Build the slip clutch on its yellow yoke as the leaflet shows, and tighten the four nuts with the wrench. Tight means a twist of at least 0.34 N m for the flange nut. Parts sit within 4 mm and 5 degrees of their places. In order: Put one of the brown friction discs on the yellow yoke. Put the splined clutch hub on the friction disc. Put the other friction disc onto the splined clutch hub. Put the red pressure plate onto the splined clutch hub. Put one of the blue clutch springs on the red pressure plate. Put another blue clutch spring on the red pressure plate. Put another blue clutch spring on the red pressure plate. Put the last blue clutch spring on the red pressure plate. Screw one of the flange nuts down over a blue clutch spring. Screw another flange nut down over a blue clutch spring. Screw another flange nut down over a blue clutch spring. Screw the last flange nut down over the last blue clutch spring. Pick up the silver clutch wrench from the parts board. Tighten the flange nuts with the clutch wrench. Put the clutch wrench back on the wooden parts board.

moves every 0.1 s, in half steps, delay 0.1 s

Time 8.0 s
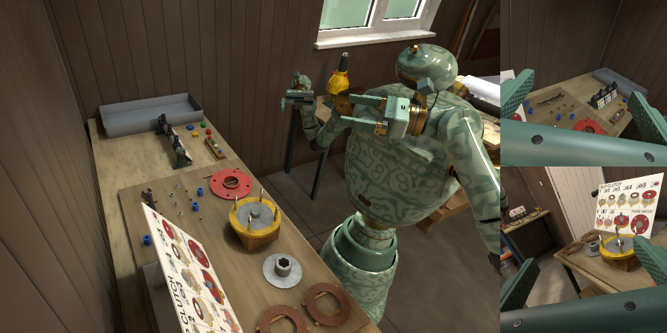C537 R555625510484506402402508517110e594685547 L560572408409507541540496591110e639615337

hold
B501497502
B505488508
B510476516
B515464523
B519454529
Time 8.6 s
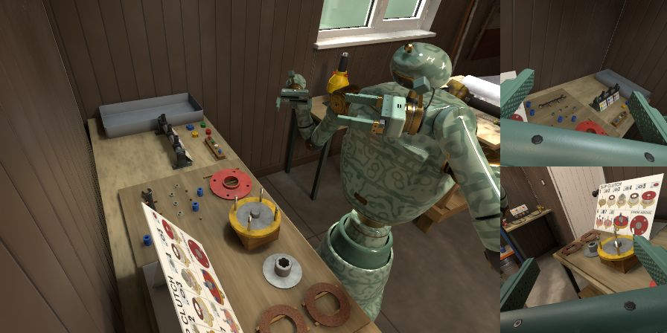C537 R546625512488506401401508513110e583685551 L555572410407506537536495593110e636615343

B523448534
R498500501 L498500501 B525444537
B525442539
B525442538
B523446535
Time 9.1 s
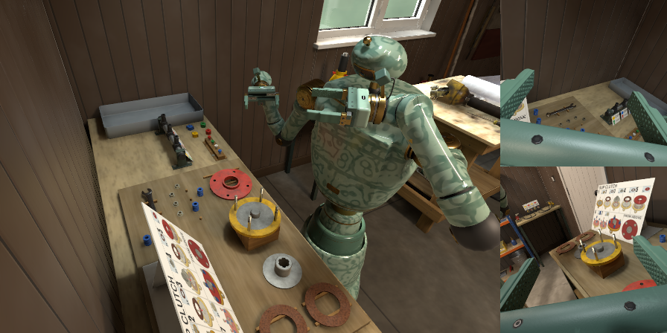C537 R513625515501506400400508499110e545685559 L537572416403507524523496597110e627615360

B521451532
B517460527
B513470520
B507482511
hold
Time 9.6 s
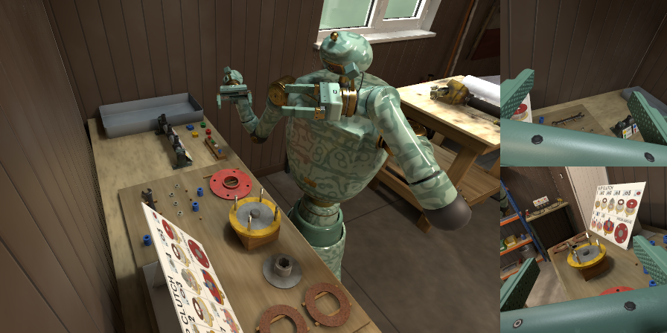C537 R492626515510506401401508490110e521685561 L524573418401507515515496599110e619615370

hold
hold
hold
hold
hold
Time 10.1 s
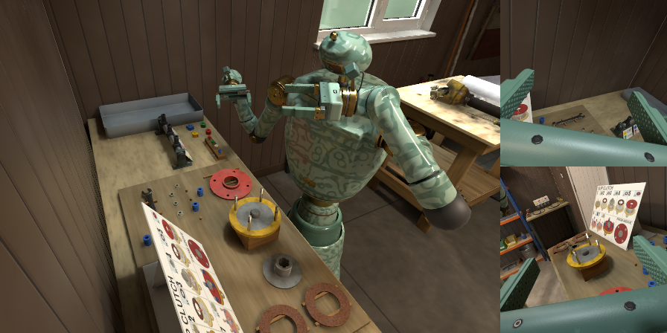C537 R493625515510506401401508490110e521685561 L525572418401507515515495599110e619615370

hold
hold
hold
hold
R501492502e513490518 L503492501e497496502
R503478501e529468543 L504476502e494488506
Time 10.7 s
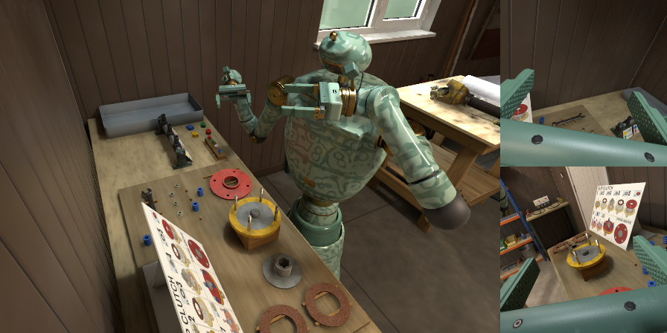C537 R493625515510506401401508490110e522685562 L525572418401507515515495599110e619614370

R504462502e536448555 L503460505e494474510
R504452502498500501500e529436555 L503448505498500501500e497462511
R501448502e518438547 L501448502e497460511
R500452500e514442536 L499452498e499462510
R500460500e516446528 L499458498e501466509
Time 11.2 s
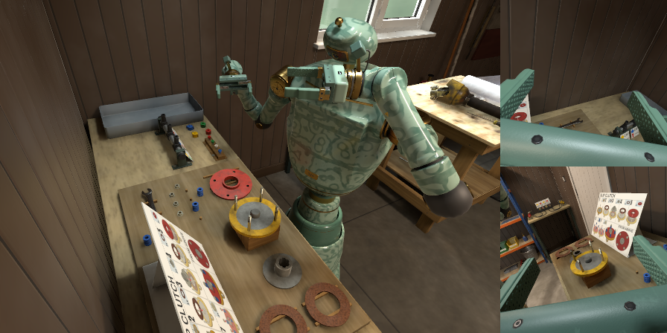C537 R493612515510506401401507490110e527669575 L525559418401506515515496599110e618605373

R500462500e517446529 L500462500e501468509
R500468500500500500500e521448529 L500470500e502474508
R499484498502500499500e523460524 L498486497e504488507
Re515480514 L498498497502500499500
hold
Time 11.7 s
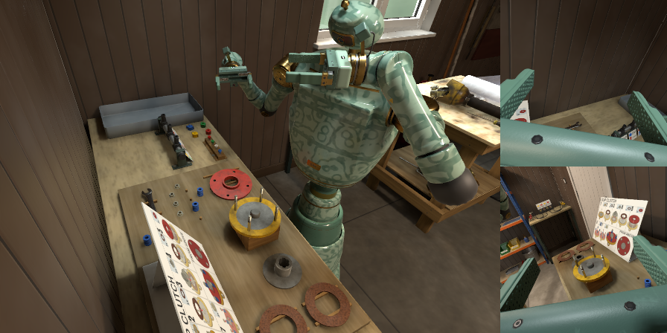C537 R493606515511506401401508490110e532658582 L525554418401507515515496599110e619600375

hold
hold
hold
R500498500
R496498498498502501500
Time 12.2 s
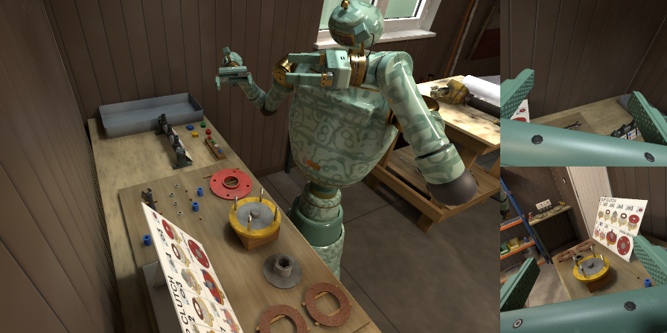C537 R493606515510506401401508490110e532658582 L525553418401507515515495599110e618600375

R493498495497502502500
R489494493495504503500e497500499
R483492491493506504500e496500500
R479490487491506505500e495500499
R474490483490508506500e493502495
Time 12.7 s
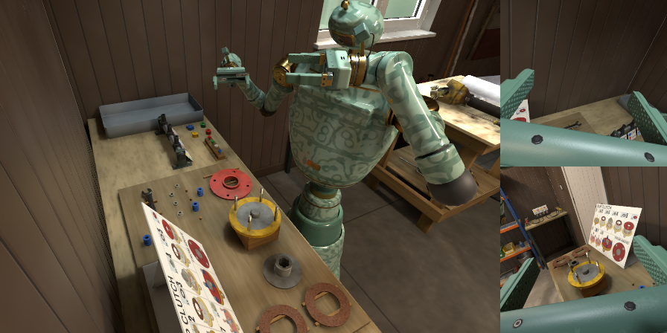C537 R489605512506501400400505494110e531658581 L525553418401507515515495599110e618600375

R471488482490510506500e492502493
R467484479488510507500e489502493
R462482478486512508500e489502493
R458482476483514507500e489504493
R457480474482516508500e489504493
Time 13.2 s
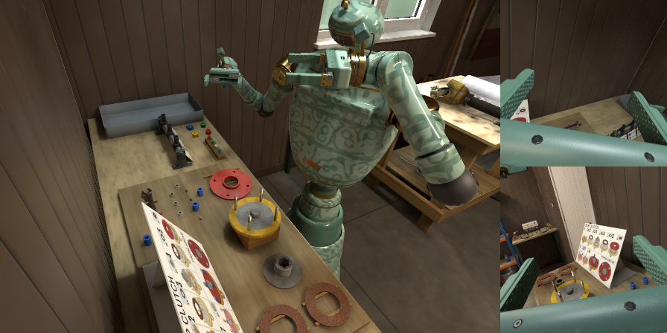C537 R479601506497489401400498503110e528659580 L525553418401507515515495599110e618600375

R455478473480518509500e488504491
R453476474480520509500e487504489
R451476475479520507500e486502487
R449476476479522507500e486502487
R449476476477524508500e484504488
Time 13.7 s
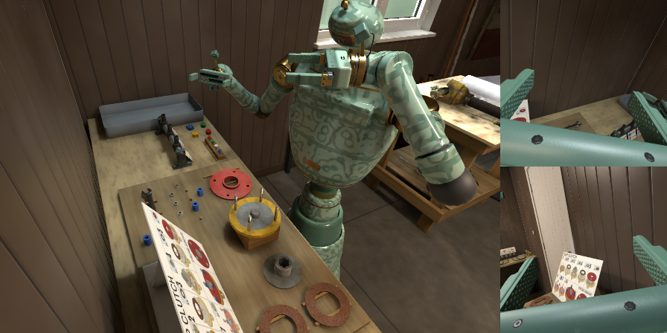C537 R466595499481470406403493522110e524659577 L525553418401507515515495599110e618600375

R449476476476526507500e483504487
R450478478476528507500e483502487
R451480482476530507500e483502487
R454484485476530507500e483502487
R457488485478532506500e481500488
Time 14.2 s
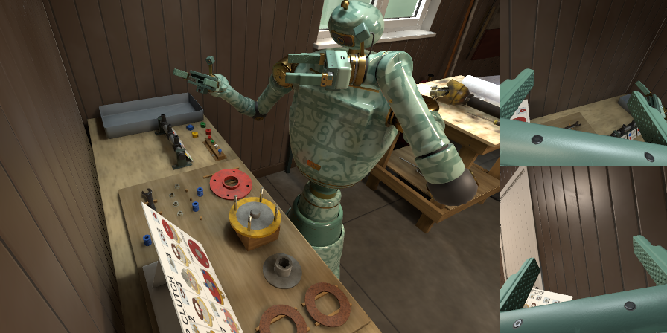C537 R453589493462449423412494547110e519660573 L525553418401507515515495599110e618600375

R459490489477534504500e481500488
R465494495477534504500e480500486
R471500498480536505500e481498488
R478502501480538505500e481498488
R484506505481538504500e480498486
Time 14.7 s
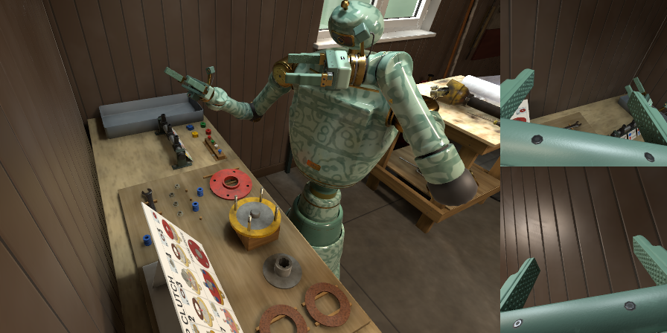C537 R444588491443435450431503573110e513660569 L525553418401507515515495599110e618600375

R492510507482540505500e480498486
R502514511484540505500e480496486
R515510510484538505500e475494484
R528502500484532505500e465490479
R541486479483522503500e446480471
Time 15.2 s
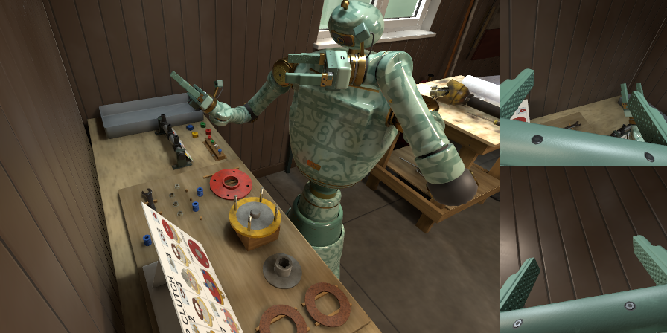C537 R445591492434427482460514590110e507658565 L525553418401507515515495599110e618600375

R550472458486508499500e427464466
R551470448494498494500e418450466
R546480451504498491500e422442473
R541490458515502489500e427434477
R531502466524506489500e435428487
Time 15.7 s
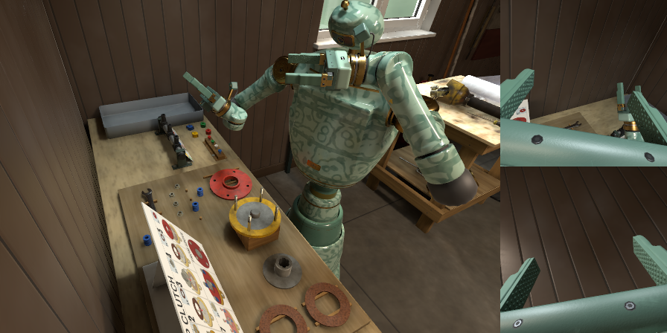C537 R458586480429431485464518591110e487646556 L525553418401507515515495599110e618600375

R511526466533504481500e443424498
R478556462538494469500e456426512
R450586462536484454500e470436524
R438606469530482444500e481444527
R441614481523486436500e486450529
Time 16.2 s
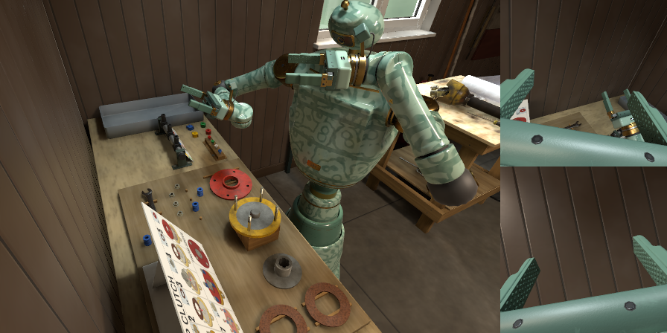C537 R451603470415464463459502591110e477628560 L525553418401507515515495599110e618600375

R446616499517492433500e491452528
R456612516511498434500e495456528
R464604530506504434500e498460529
R472596539503510436500e500462523
R481584543499516438500e499466519
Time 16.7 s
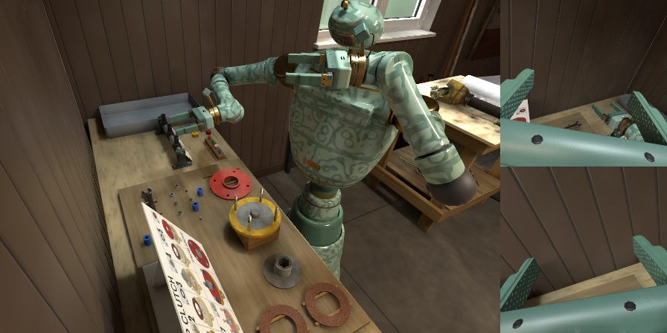C537 R440632474411521460464518591110e475616567 L525553418401507515515495599110e618600375

R487574546497520442500e501468518
R497568548496524445500e501472518
R506558550493526448500e503474517
R510552550493526451500e505474516
R515544547492526454500
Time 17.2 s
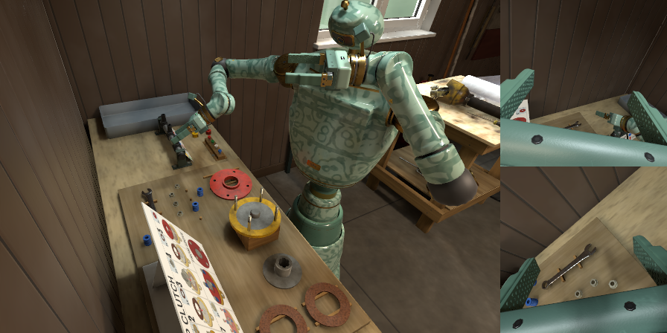C537 R439649487425561476497533594110e476609572 L525553418401507515515495599110e618600375

R521534541491526457500
R525530539492526458500
R524524534493526465500
R525520532494524466500
R526514525494522469500
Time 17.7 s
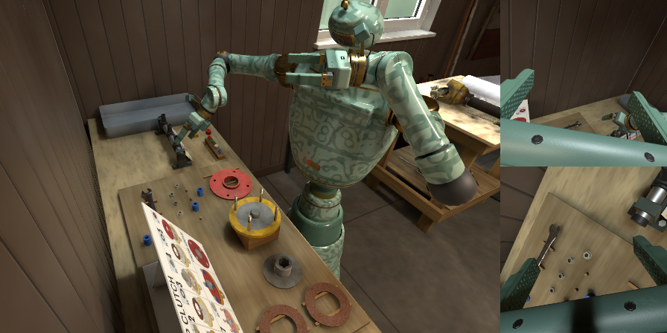C537 R445657496447584485531535588110e478604577 L525553418401507515515495599110e618600375

R524510521494520473500
R522508518494518478500
R520506514496516481500
R517504513497514483500
R515502510496510486500
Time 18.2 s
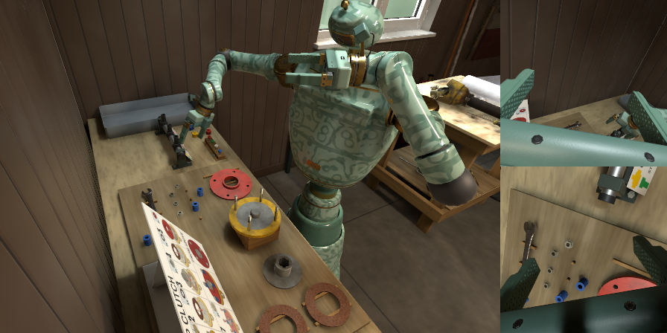C537 R451659501463592489552530580110e479602579 L525553418401507515515495599110e618600375

R511500507497508490500
R506500503499506494500
hold
hold
R501498502
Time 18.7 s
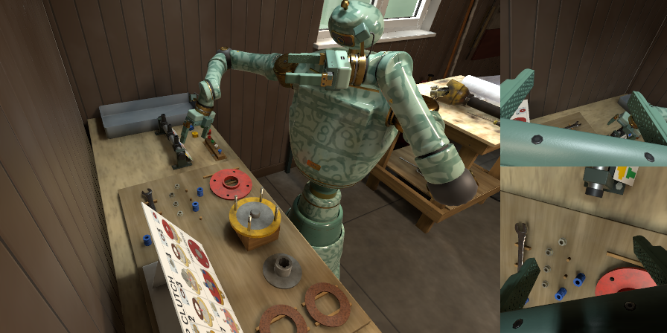C537 R452659501468594489557529577110e480601579 L525553418401507515515495599110e618600375

hold
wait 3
L501500502
L501502506500502500500
L502504511502506499500
L502506515501510497500e504498500
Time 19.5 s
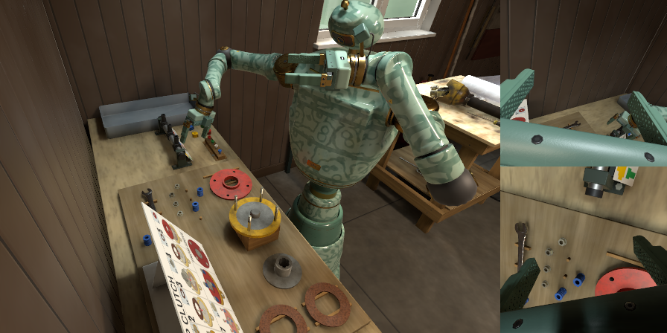C537 R452659502468594489556529577110e480601580 L525554419402507517517495598110e618601375

L502508520502512496500e506496499
L503508526505516497500e506498499
L504510530507520496500e506500499
L505508532507522496500e504500500
L507508535510524497500e504502500
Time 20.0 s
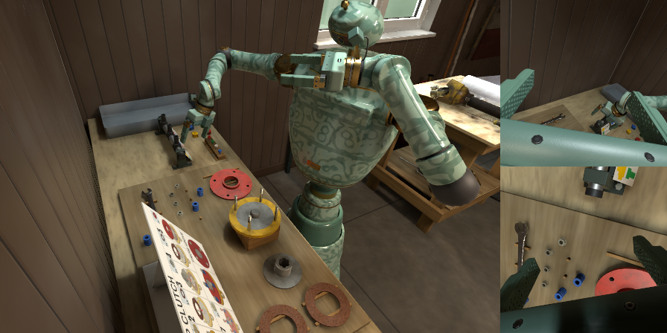C537 R452659502468594489556529577110e480601580 L526556426406509532532490594110e620600375

L510506538514526496500e506502499
L513500539517526497500e508502498
L514496536522526499500e509502499
L514490533525526499500e511500498
L517484529530526499500e511500498
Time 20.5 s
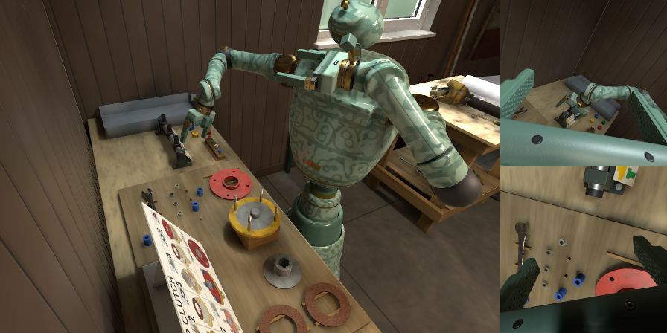C537 R452659502468594489556529577110e480601580 L529556435417503555552473581110e622600374

L516478521534524499500e511502498
L513472511539522500500e509506499
L509466499544518500500e509506499
L504462486547512501500e511504498
L497462471550508499500e509506499
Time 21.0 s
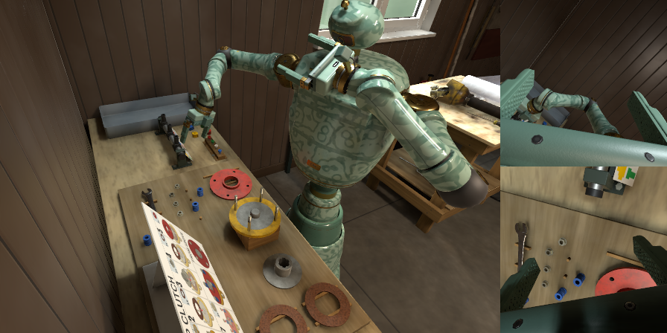C537 R452659502468594489556529577110e480601580 L531548437428480566565448555110e625601374

L487464454554502497500e513502499
L480470440556496493500e513500499
L473480425559490489500e513504499
L465494412558484485500
L458510399558478481500
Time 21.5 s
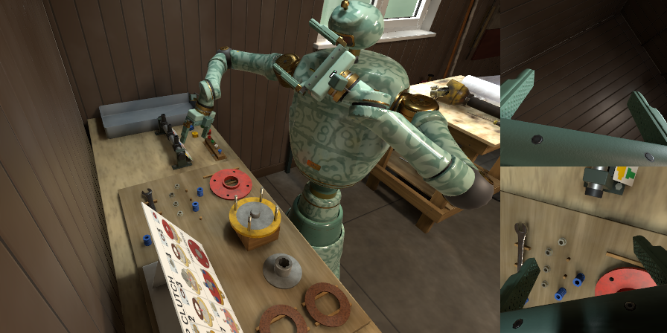C537 R452659502468594489556529577110e480601580 L525542419422456544558422524110e628601374

L457530393555476475500e513502499
L458552390552474470500e512502500
L457576389553472463500e516502500
L465592395551470459500e516500500
L474612402548472454500e516502500
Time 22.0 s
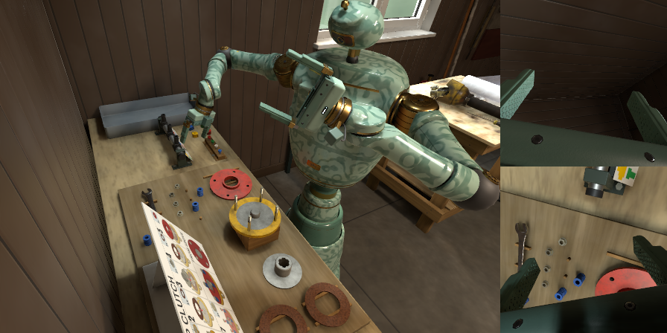C537 R452659502468594489556529577110e480601580 L514558390405469503530405492110e632602374

L483628415543474450500e512502500
L494640430541478447500e516500500
L508646445539480443500e516498500
L523646459536484442500e514500501
L536646475532488440500e516500500
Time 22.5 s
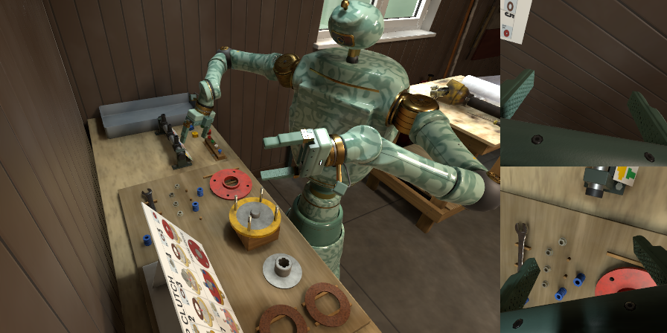C537 R452659502468594489556529577110e480601580 L513595372404521481488409459110e636603374

L552648482529492437500e514500501
L567644489526496437500e514498501
L584638493522498434500e517502502
L598628494518500434500e517502502
L607612494513504437500e520502502
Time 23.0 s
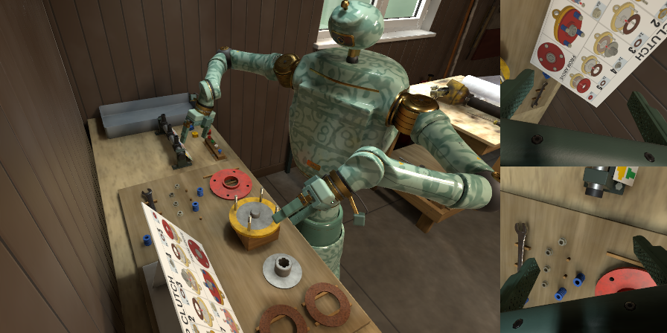C537 R452659502468594489556529577110e480601580 L533633369434574488445441441110e641603375

L608592491507508440500e520500502
L605574490506510446500e515500503
L599560492504510451500e515502503
L590546492501510458500e515502503
L580536491502510464500e515502503
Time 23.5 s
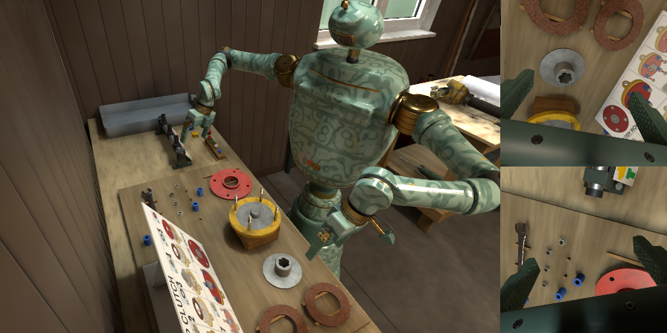C537 R452659502468594489556529577110e480601580 L560653366474596496420476445110e646604375

L571528491503510468500e508502502
L562522492501510474500
L552514493501508478500
L541510495502506483500
L529506497502506487500
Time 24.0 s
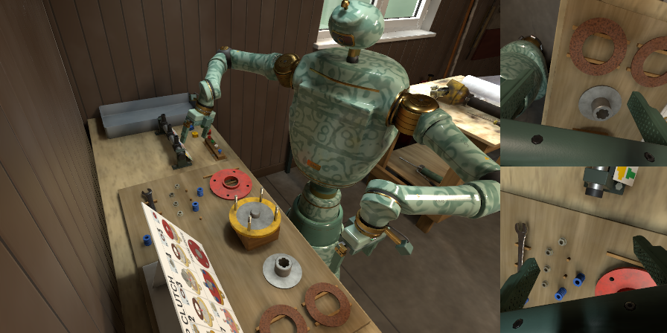C537 R452659502468594489556529577110e480601580 L575659365496600500413496451110e649604376

L520504498499504491500
L509502499
hold
hold
L501516502500500500460
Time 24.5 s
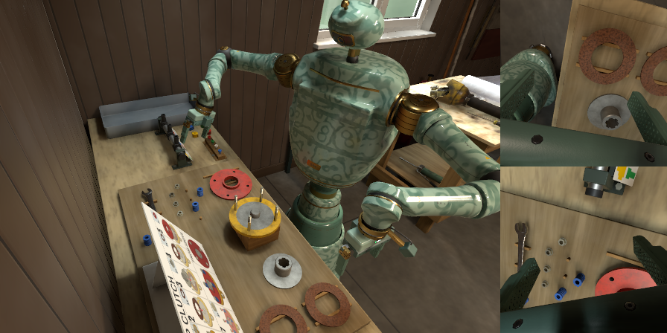C537 R452659502468594489556529577110e480601580 L578660364500600500412500453110e649604376

L501536502500500500460
L500562500500500500460
L500582500500500500466
L502592499
L502590499
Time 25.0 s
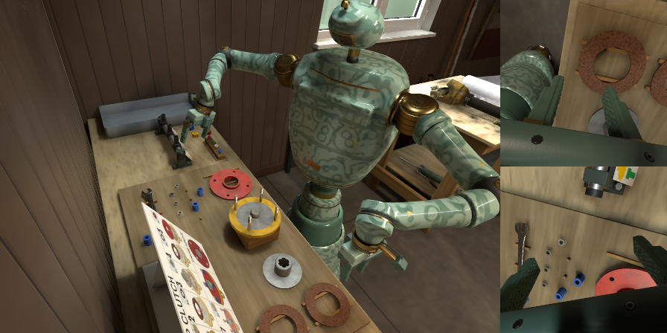C537 R452659502468594489556529577110e480601580 L578677364500600500412500453046e648611377

L500570500
L500546500
L500522500
L501508502
hold
